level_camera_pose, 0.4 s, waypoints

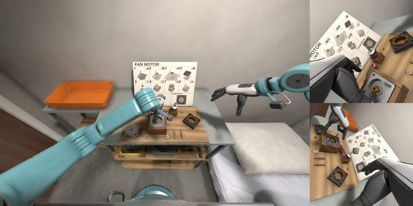R 323 357 314, 0 100 0, -65 0 76, 96, tips 15 -12 123, 21 106 124, 4 106 125. L 15 439 330, -5 100 1, -34 -1 -94, 61, tips 15 5 124, 15 -97 126, 6 -44 74. Base. Head 0 47. Camera 575, 0 73 68, 100 0 0
R581589328500600500435500576096t500500500i500500500m500500500 L504610333495600501466499406061t500500500i500500500m500500500 B500500500 E500500

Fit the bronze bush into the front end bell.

L504613332477595520434500425035t500480500i500517499 E501500
